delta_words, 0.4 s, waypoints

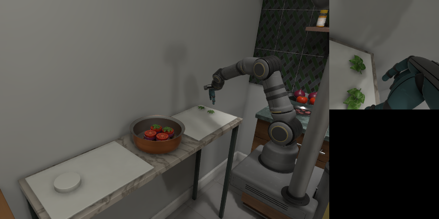R 301 496 1304, 9 99 4, -7 -4 100, 35, tips 13 7 105, 13 72 106, 5 37 62. Base. Camera 586, 1 40 92, 100 -2 0

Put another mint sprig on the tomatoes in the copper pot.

R down 30 away 1 tipaway 2 ccw 29 tipright 9 close 1t500500500i500500500 B500500500
